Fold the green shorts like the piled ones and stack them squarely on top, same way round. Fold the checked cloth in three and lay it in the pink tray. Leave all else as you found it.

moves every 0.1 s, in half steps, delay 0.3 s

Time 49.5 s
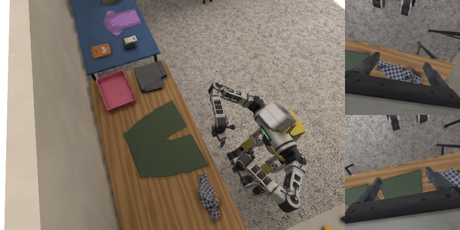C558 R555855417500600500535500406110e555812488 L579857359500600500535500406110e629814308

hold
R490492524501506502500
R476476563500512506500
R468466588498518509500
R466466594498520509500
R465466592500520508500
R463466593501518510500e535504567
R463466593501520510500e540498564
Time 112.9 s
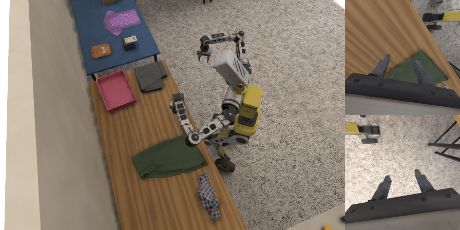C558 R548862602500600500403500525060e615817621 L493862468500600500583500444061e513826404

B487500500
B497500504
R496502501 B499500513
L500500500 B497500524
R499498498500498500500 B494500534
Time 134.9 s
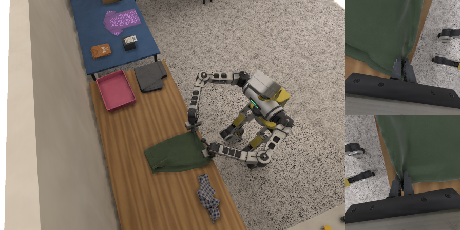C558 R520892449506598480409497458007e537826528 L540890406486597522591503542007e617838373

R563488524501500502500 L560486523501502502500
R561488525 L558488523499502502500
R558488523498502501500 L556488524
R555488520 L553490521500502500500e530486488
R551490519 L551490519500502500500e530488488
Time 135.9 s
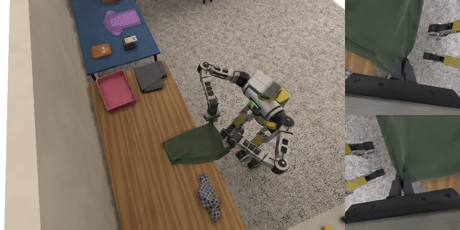C558 R552885461501598478408492460007e540817543 L572884418483596521591508540007e638835362

L500500500
hold
hold
hold
hold
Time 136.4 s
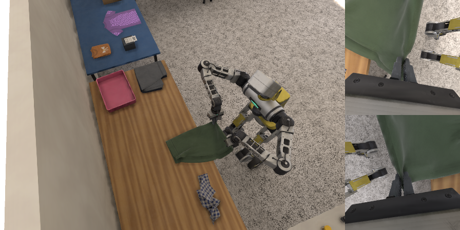C558 R558884463501598478408492461007e540816544 L577883420482596520592508539007e640834361

hold
R514498505 L514500505
R528496511499500498500 L528500511501500498500
R538494517 L535498515501498498500
R540496518501498498500 L538500519501498498500
R538496517501498496500 L538500517501498498500
R532496512 L533500514
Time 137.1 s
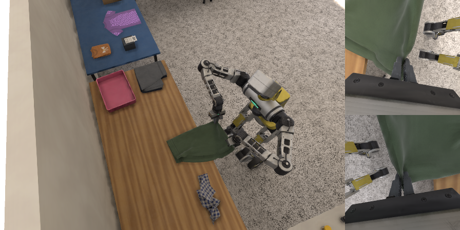C558 R561884465501598478408493460007e541815544 L580883422483596521592507539007e641834361

R519498507 L519498507501500498500
R505496503
R491488496501500498500 L493488496499500498500
R483476492 L484476494499500496500
R476470490501498498500 L479470491501500496500
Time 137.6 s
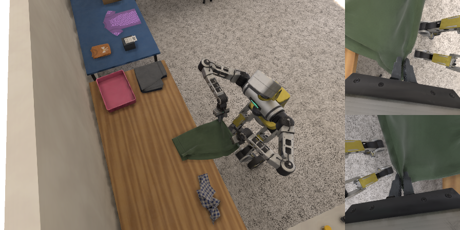C558 R569883468503598478409494460007e541815546 L588883425485596522591505541007e645834360

R472468489501498496500e506486500 L476468490
R469468486501500496500e504488499 L472468487501500498500
R467468484501500496500 L469468486503500495500
R462472483503500495500 L464472483503500495500
R457476481503500495500 L460476482501500496500
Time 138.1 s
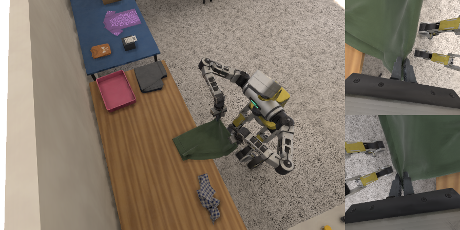C558 R563876466506598480409497459007e542813546 L583876423487597522591503541007e642832361

R453478480503500495500 L453478480501500496500
R448478477503500495500 L448478477503500495500e469484515
R446480475502500493500 L448482475504500493500
R446486475502500493500 L446486475502500493500
R446492477502502493500 L446492475502500493500
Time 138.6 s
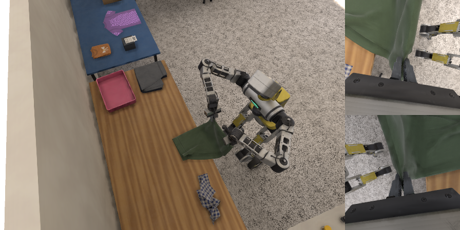C558 R552869461511598482409503459007e541812543 L572869418492597525591498541007e635829363

R451496478502500493500 L451496478502500493500
R455506479503500495500 L455506479503500495500
R457516481503500495500e495510466 L459516480503500495500
R462526483503500495500e495512468 L462526481501500496500
R465532485503500495500e496516470 L465534485501500496500
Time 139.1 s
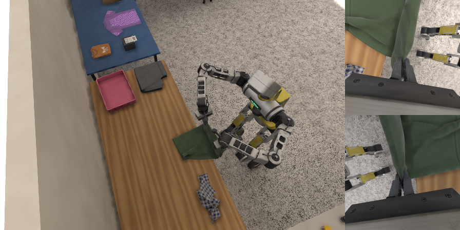C558 R538867454517597484409510459007e540814535 L558867412498596528591490540007e625828368

R467538486503500495500 L469538486501500496500
R472538487501500496500 L472538487501500496500
R476538490501500498500 L476538488501500496500
R479534491501502498500 L479534491501500498500
R488520495 L488522495
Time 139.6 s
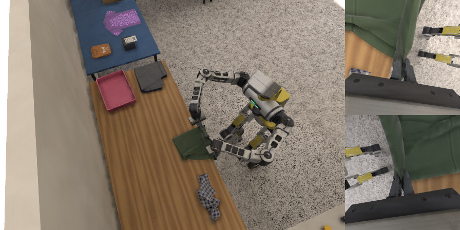C558 R528875450522597487410515459007e538818526 L549875407503596529590485540007e617831374

R496508499
hold
hold
hold
R500498500
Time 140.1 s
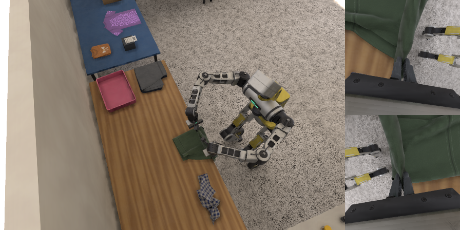C558 R525881448524596488410517460007e538823523 L545881406505595530590483540007e613834377

hold
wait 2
R493510496 L493510496
R483520492 L483520492
R478528489 L476530490501498498500
R476532490499498498500 L474532487
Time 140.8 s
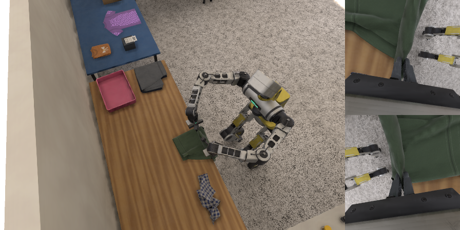C558 R525881448524596488410517460007e538823523 L545880406504595530590483540007e613834376

R474534488 L472536487
R474536487500500500500 L472538487
R472536487501500502500 L472536487499500502500
R474534488499500504500 L474534487497500505500
R476532490497500505500 L476532488497500505500
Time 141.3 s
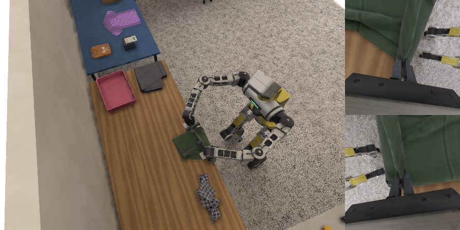C558 R519888446525596488410518459007e537828517 L539888403505595531590482541007e608838381

R479526491497500505500 L481526491497500503500
R488514493 L488514495
hold
hold
L500500500
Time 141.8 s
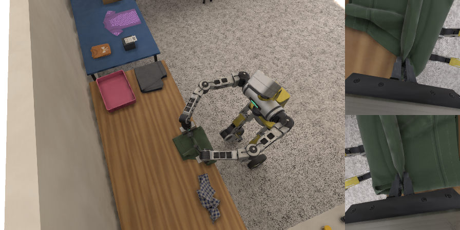C558 R513897443522597487410515459007e538834511 L532897400503595530590485541007e603841388

R498500501
R498500501500500500540 L500500500501500502540
R500500500500500500540 L500500500501500502540
R500500500500500500540 L500500500500500500540
R500500500500500500530 L500500500500500500533
hold
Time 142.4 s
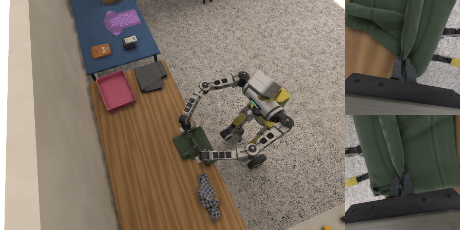C558 R512897442521597487410514459019e538834510 L532897400502596529590486541013e603842388

hold
R500500500 L498500501
R491500496499500504500 L491500496497500505500
R481500493496500509500 L481498493496500509500
R475498490495500512500 L476498488495500512500
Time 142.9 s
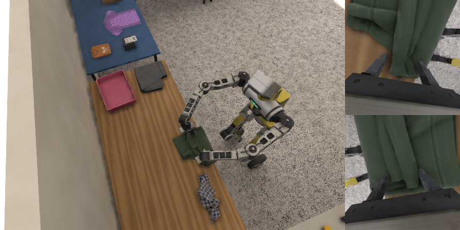C558 R512897442521597487410514459077e538834510 L532897400502596529590486541077e603842388

R472498489494502514500 L472498489494500514500
R474498488494502514500 L474498488493500512500
R479498491495500512500 L478498489495500512500
R486500495 L486498495
R495500497
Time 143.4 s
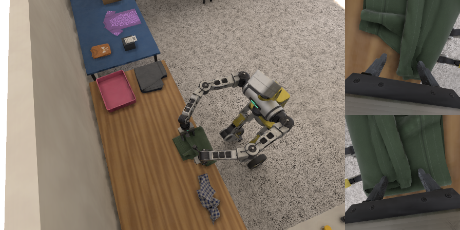C558 R507897440513598483409506459077e539834510 L527897398494596526591495541077e602841389

L498500501
hold
hold
R500484500499500502522 L502484499499500502522
R502470499498500507500 L502470499497502505500
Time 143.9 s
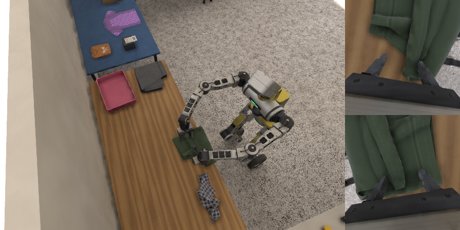C558 R504897439508598481409500459077e539833510 L524897396489597524591501541077e602841389

R504464501496500509500 L504464501496502507500
R507470502496500509500 L507470504496500507500
R514478506495500512500 L514480506495500512500
R524486510494500514500 L524486510494500514500
R531492514495500512500e498472546 L530492512495500514500
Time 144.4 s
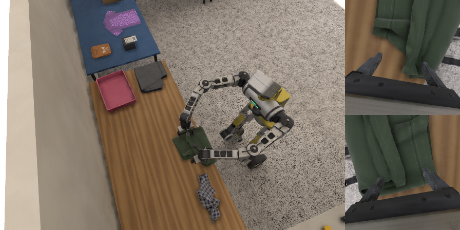C558 R505892439504598479409496459099e538830513 L524892396486597522591504540099e604839386

R531496514494500510500 L531496514497500511500
R519500509 L521498509
R507500504 L507500504
R500500500500500500500 L500500500500500500500
hold
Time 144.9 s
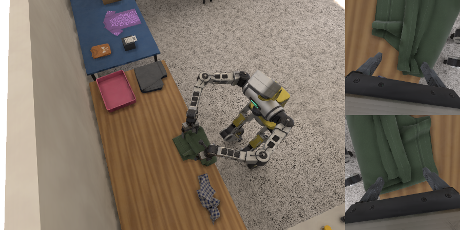C558 R511888442493596474410483460099e537823523 L530888399475595517590517540099e615837375

L500500500
R502500499 L499500502
R514504496500500506500 L501504512495500504500
R523508494497500513500 L503508518490498509500
R523516494497502518500 L501516518487498514500
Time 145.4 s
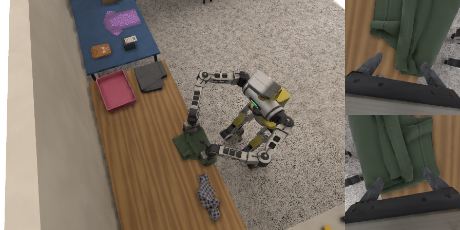C558 R512888442493596474410482460099e537823525 L531888400474595517590518540099e616837374

R517524493497502519500 L500524515485498514500
R507532496498500515500 L498532509489500513500
R499532498497500511500 L496532501494500510500
R491522496 L491522496498500507500
R482508495497500505500 L484508494497500505500
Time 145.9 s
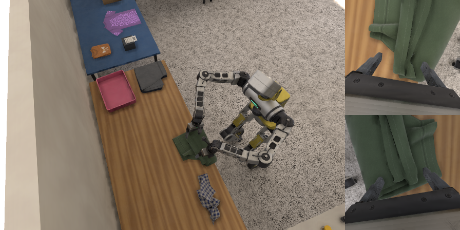C558 R516891441481594472413471461099e538821525 L532891404466594508587529539099e618837373

R477500492 L479500493
R475498490499500502500 L479498491499500502500
R472498489499500502500 L476498490
R472496489499500504500 L476496490499500504500
R472490489497500505500 L475490492497500505500
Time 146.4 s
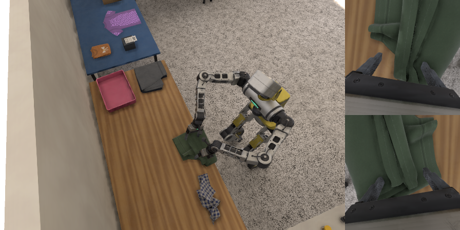C558 R513896440475592470415464462099e537823524 L528896403460592505585535538099e617839373

R472484489497500505500 L475482490497500505500
R472480489497500505500 L473480491497500505500
R470482488 L472482489
R468484488 L472484489
R468488488 L470486488
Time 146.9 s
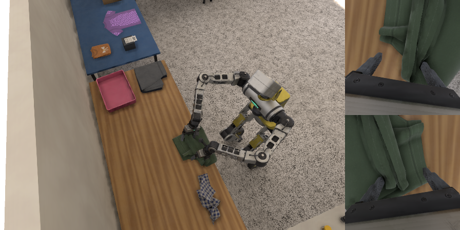C558 R506894437472591469416461463099e537824522 L522894400457590503584539537099e614839376

R468492488 L470492489
R467498486502500499500 L472498489502500499500
R468506488501500498500 L472506489501500498500
R472510487501500496500 L472510489501500496500
R472510489501500496500 L473510491501500496500
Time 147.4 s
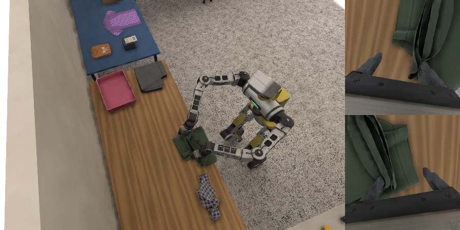C558 R497890433471590468416460463099e538825517 L514890397456590503584540537099e609838381

R473508491501500498500 L475508490501500498500
R475508490501500498500 L476508490501500498500
R476508490501500498500 L479508491501500498500
R479508491501500498500 L481508493501498498500
R482506495501500498500 L486508494501498498500
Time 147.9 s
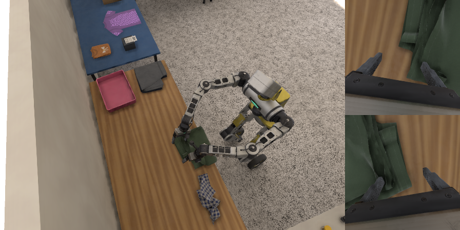C558 R489892430474592470415463462099e539831509 L507892394459591504585537538099e602840390

R491504496 L493504498499500498500
hold
L499500498
hold
hold
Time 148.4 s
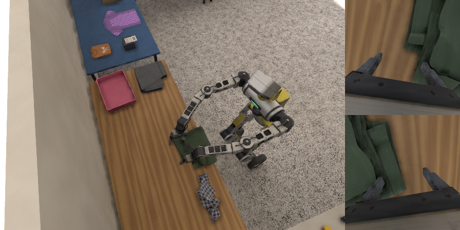C558 R485894429477593471414466462099e541835501 L503894393461592505586534538099e596841400

hold
hold
R501476504499500502500 L505476503500496500500
R503452510 L509452504500490500500
R507446517497500505500 L518446503500484500500
R514456521497500505500 L522462506499482498500
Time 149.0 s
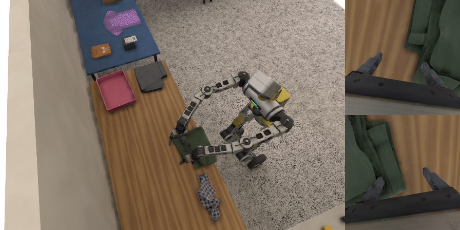C558 R485894428476593471414466462099e541835502 L503894393461592505586534538099e596841401

R525468532498500507500e488458563 L536478509497478497500
R537476544498500507500e492454577 L550490515495472495500
R554482554496500507500 L563496518495468495500e535470455
R564486559496500507500 L570498520495468495500e531468462
R573490561498500507500 L567498519494466493500e526476474
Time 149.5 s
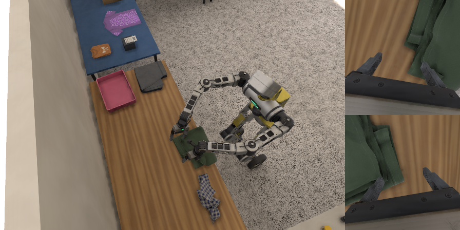C558 R488882434472591469416461463099e539825513 L508884394462592498580534550099e601835390

R575494556498500507500 L556500516494468493500
R571500547498498507500 L543504513496472495500
R567502540498498507500 L534512509498478494500
R561504535498500507500 L526518505496480495500
R558506530498500507500 L521522502496482495500
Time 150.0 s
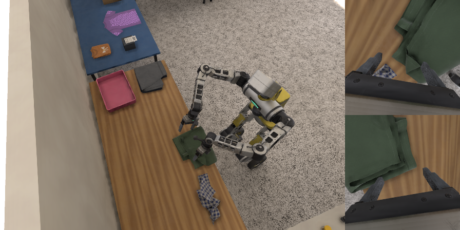C558 R505878449464587466419453464099e539815537 L525883399469593482563535569099e609828382

R552508525497500505500 L516522504499486496500
R545508521497500505500 L511520501499488496500
R526504512 L506514500499492498500
R509502504
hold
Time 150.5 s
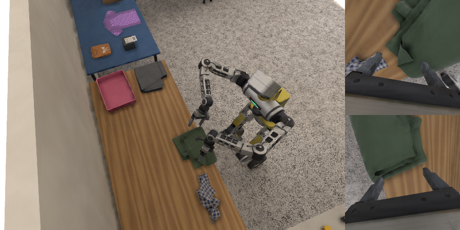C558 R521880458459583463423447466099e542814548 L532887400476594475551534579099e609828382

hold
L499512496498500501500
L500526492496500501500
L501534489494500502500
L501532489495500504500
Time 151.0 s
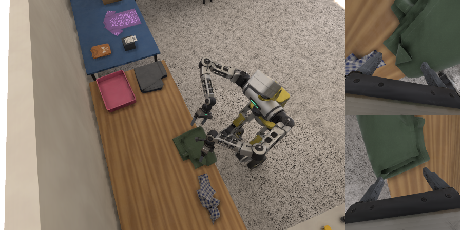C558 R524880460458582462424445466099e542815550 L533889400478594474548534581099e608829382

L495520483
L487506477
L482500472
L482500474
L483498476
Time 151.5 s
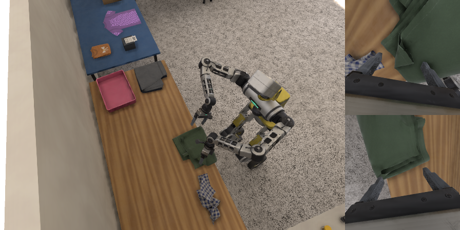C558 R524880459458583462424445466099e542815549 L532896397476593470548538579099e609832381

L485494477
L485488477
L485482477
L485482475
L485484475
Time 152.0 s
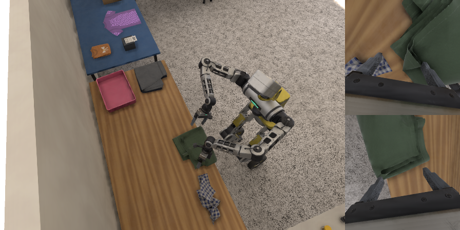C558 R524880459458583462424445466099e542815549 L528896391476593471548537579099e608833382

L485486475
L483490476
L483496476
L485502475
L484508473
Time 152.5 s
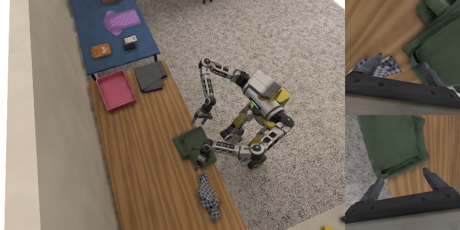C558 R524880459458583462424445466099e542815549 L524891384476593471548537579099e607832384

L482510474
L484512473
L485510475
L485512475
L485512477
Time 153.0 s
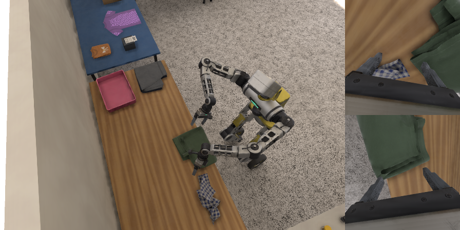C558 R524880459458583462424445466099e542815549 L519892377476593471548537579099e604834387

L492508486
hold
hold
R503496495498498501511 L502478506501506502511
R508490490496496501500 L505456511501510504500
